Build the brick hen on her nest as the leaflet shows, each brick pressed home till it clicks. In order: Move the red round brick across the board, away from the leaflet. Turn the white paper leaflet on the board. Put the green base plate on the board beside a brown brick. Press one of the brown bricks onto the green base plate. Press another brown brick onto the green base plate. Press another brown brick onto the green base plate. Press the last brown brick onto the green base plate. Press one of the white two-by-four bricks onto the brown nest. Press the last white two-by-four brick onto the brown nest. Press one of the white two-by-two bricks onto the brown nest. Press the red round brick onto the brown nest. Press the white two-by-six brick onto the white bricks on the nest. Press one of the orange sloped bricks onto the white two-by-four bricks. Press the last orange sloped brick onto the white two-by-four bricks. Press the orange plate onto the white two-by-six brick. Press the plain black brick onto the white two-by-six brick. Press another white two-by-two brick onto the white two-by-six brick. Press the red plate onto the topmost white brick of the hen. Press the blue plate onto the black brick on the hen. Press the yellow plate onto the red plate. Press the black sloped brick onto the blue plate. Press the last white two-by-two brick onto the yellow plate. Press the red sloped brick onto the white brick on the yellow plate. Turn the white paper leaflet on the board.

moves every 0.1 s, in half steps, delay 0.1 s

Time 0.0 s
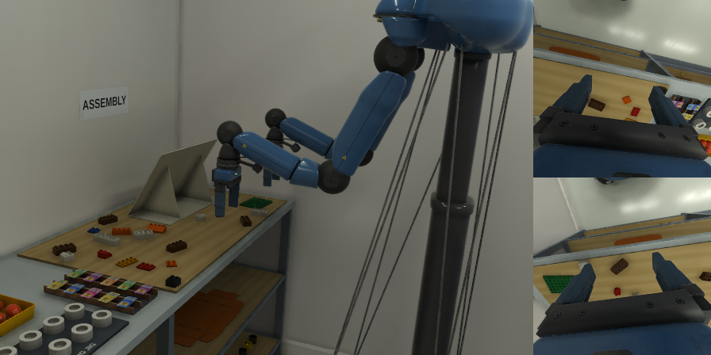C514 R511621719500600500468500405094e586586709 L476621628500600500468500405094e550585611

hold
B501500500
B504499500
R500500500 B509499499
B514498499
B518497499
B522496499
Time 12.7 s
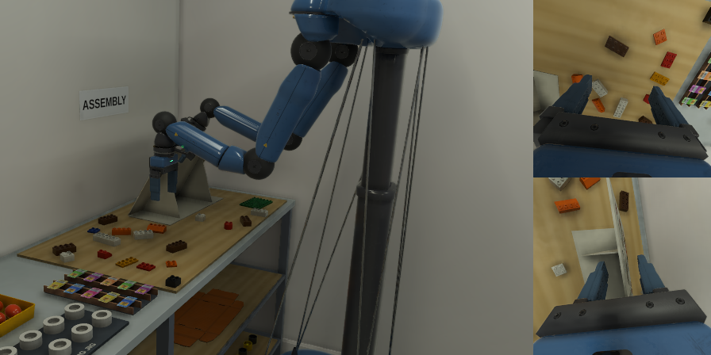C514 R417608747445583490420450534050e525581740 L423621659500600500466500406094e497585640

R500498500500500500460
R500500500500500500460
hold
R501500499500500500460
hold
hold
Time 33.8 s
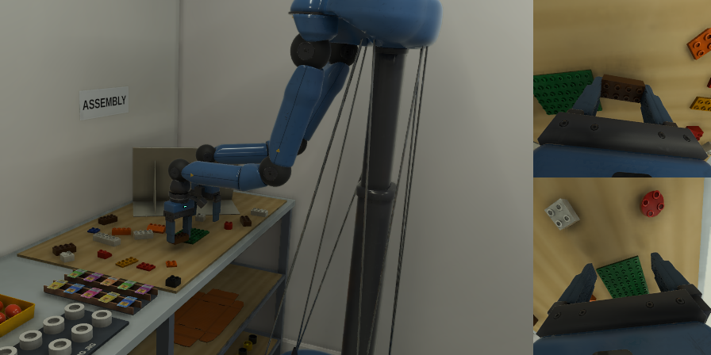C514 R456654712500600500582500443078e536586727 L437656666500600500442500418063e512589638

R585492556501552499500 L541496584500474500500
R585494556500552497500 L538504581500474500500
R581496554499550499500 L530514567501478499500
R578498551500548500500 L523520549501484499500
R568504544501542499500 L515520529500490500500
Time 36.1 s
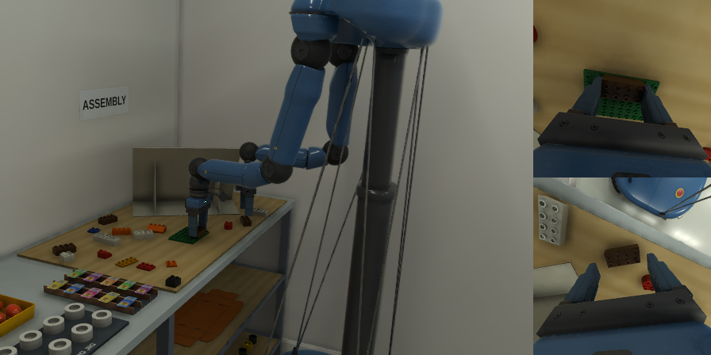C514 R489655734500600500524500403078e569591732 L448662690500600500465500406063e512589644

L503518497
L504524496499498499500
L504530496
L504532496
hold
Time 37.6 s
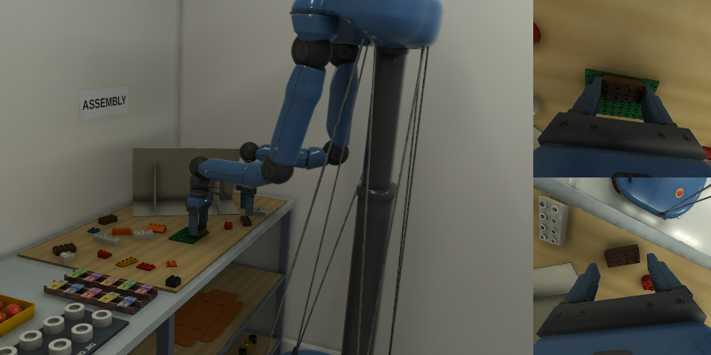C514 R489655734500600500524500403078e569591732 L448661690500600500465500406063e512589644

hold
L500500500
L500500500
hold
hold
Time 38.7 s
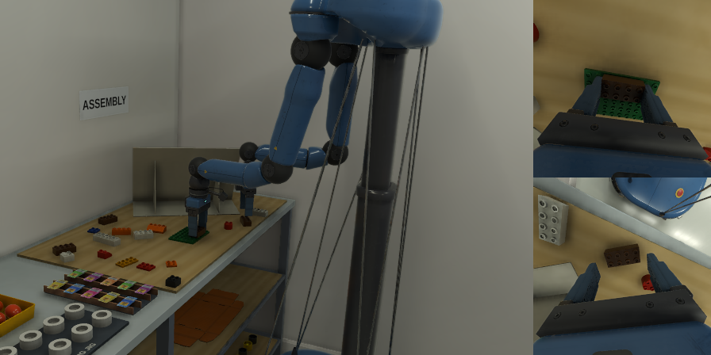C514 R489655734500600500524500403078e569591732 L448662690500600500465500406063e512589644

L501506499
L501510499
L503516497499500499500
L503524497
L504528496
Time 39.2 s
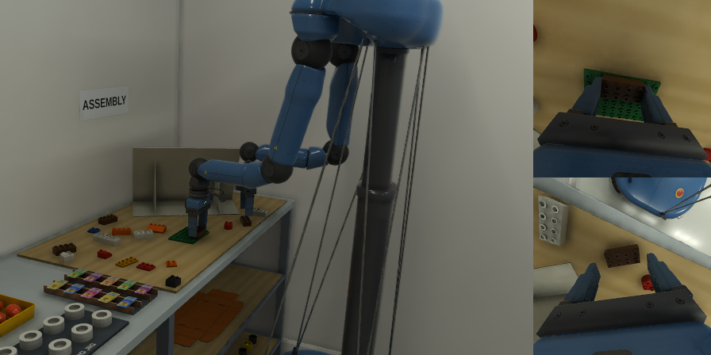C514 R489655734500600500524500403078e568591732 L448663690499600500465500406063e511588644

L503526495
hold
hold
R497516500 L503512497
R497532500 L501502499500500500510
R497536500 L500500500500500500507
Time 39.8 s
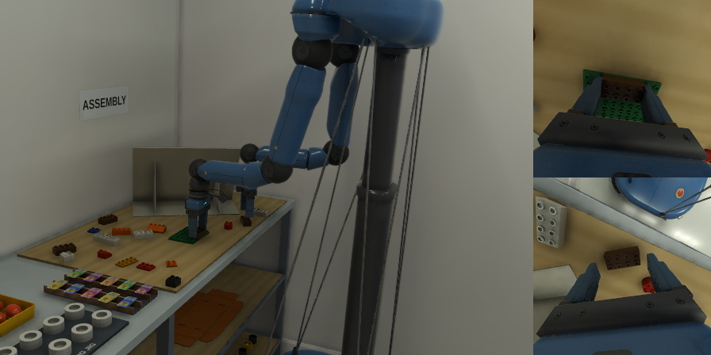C514 R489659734500600500524500403078e568592732 L448663690499600500465500406063e512589644

R500532500
R501524499
R501516499 L503498500
R500508500
hold
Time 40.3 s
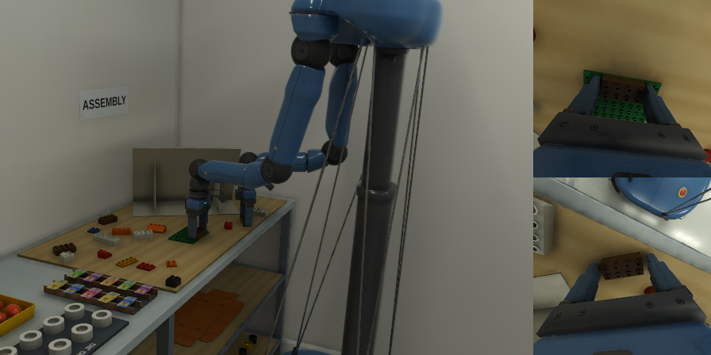C514 R489665734500600500524500403078e567591732 L448663690499600500465500406070e512589644

hold
R500500500500500500460
R500500500500500500460
R501500499500500500460
hold
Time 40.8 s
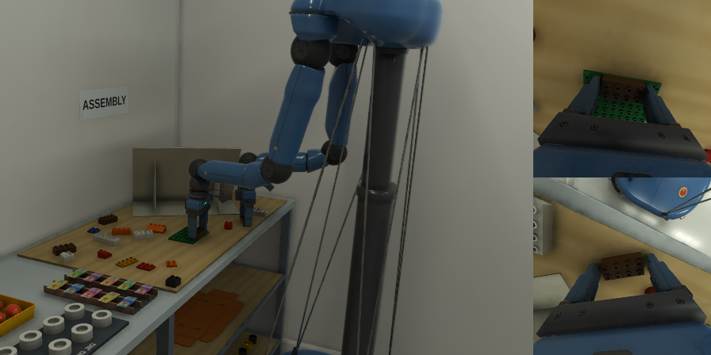C514 R489665734500600500524500403064e567591733 L448663690499600500465500406070e512589644

R500500500500500500460
R500500500500500500490
R500500500500500500490
R500500500500500500490
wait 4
L500486500
L500468500
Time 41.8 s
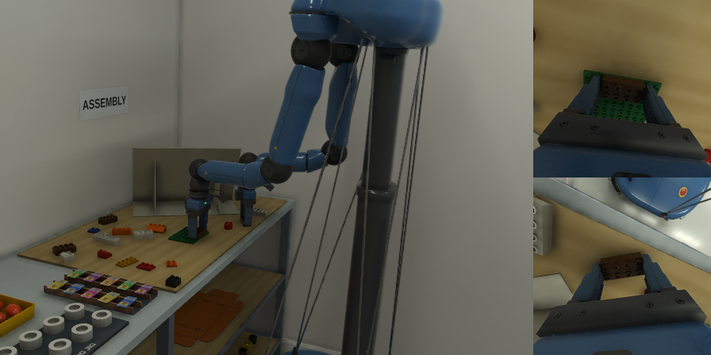C514 R489665734500600500524500403062e567591732 L448662690499600500465500406070e512589644

L497444500500498500500
R500498500 L493422498500494500500
R500486500 L485408495501486501500
R499474499 L475406493500478503500
R485460489501504499500 L462410491501466504500
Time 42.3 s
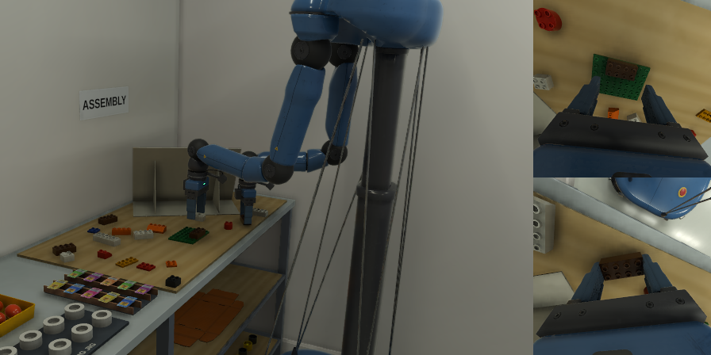C514 R489662734500600500524500403062e568591732 L444641689498600501474500403070e511589644

R470448478501510499500 L450414489504456504500
R452438468500514500500 L440422484505450506500
R441434458499518499500 L433432482505444506500
R436434455500520497500 L432440483505442506500
R435438454500520497500 L432446483508442506500
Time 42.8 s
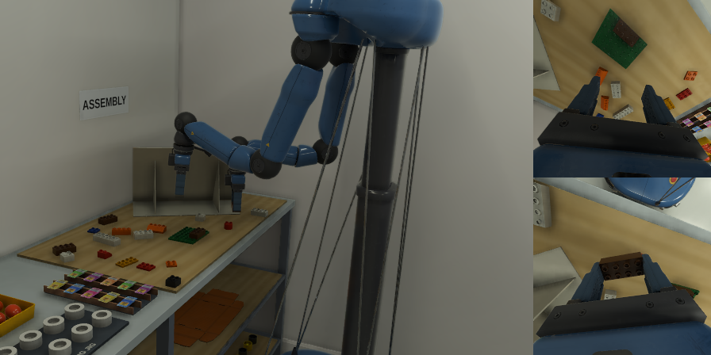C514 R475645725501600501510501400062e554591731 L428620685491600503524505403070e500585647

R432440454500520500500 L432452483509442508500
R432440454500522500500 L432456483509442508500
R432440451500522500500 L433458485511442506500
R432440451499520501500 L433462485512442505500
R430442452499520501500 L433466482512444505500
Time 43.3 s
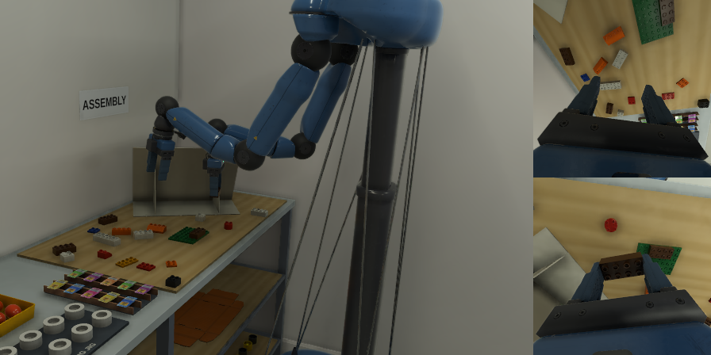C514 R457629711501600500489501401062e533585726 L409608680483598506571516431070e488579649

R430442452500522500500 L437470484512446505500
R430442452500522500500 L445478487511452503500
R433446452500520503500 L455488489510462502500
R443452460500518503500 L472498493507476502500
R454460469499514501500 L486506496504488502500
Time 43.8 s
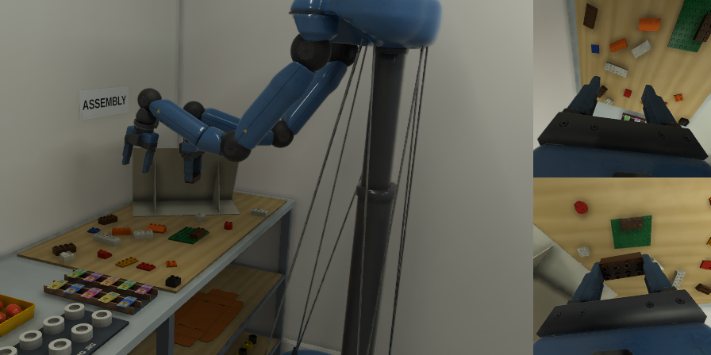C514 R438614698501600501470501405062e513573718 L395604677478597507591523466070e479574648

R469474480499510501500 L494504500501494501500
R482484486
R492492494
hold
R503500500500502500500
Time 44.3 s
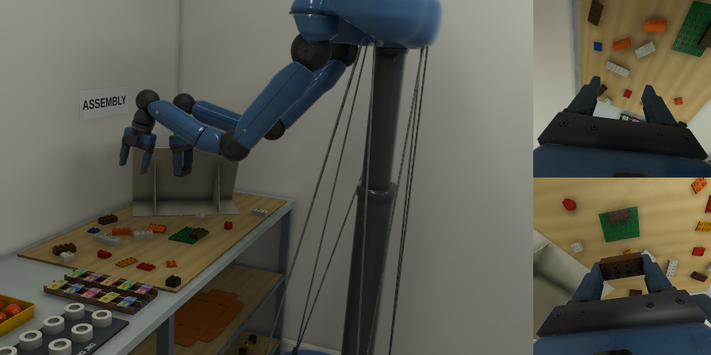C514 R433610695500600500466500406062e508568716 L394604677477597507592524469070e479574648

hold
hold
R500500500
hold
hold
L501498499
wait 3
R500502500 L501502501
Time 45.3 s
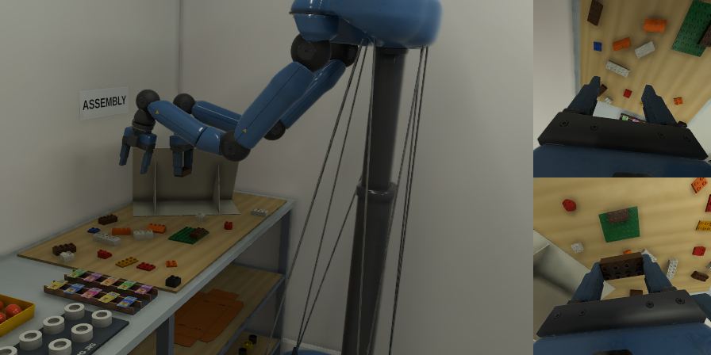C514 R433610695500600500465500406062e508568716 L394604676477597507592524469070e479574648

R500510500e500512500 L501510501e501512499
R500522500e500524500 L501522499e501526499
R500532500e500536500 L501532499e501536499
R500540500e500540500 L500540500e501540499
R500550500e503544500 L499550501e503544500
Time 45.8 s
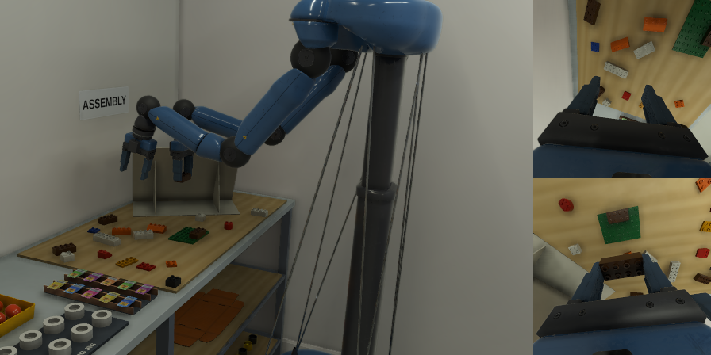C514 R433617695500600500465500406062e508575716 L395612676477597507592524469070e479581648

R500552500e503544500 L500552500e504544499
R501546499e503542500 L500546500e501542499
R501538499e501540499 L500540500e501540499
R500536500e500540500 L501536499e500540500
R500536500e500540500 L501536499e501542499
